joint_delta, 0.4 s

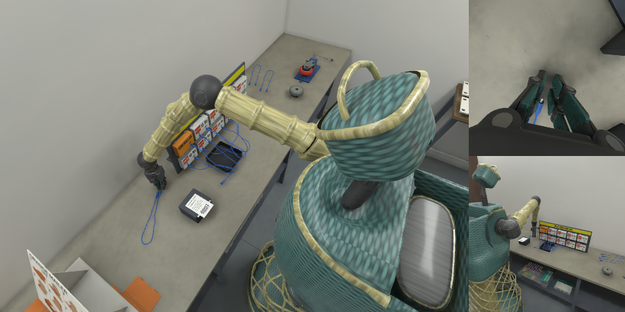R joints 110 -6 21 76 -28 -39 99, 838 18 819, 0 0 -100, -90 -44 0, 15. Torso joints 710. Base. Camera 147 337 1912, 33 -49 -81, -86 -51 -4

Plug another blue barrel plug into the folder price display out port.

R500495500501502502503500 B500500500
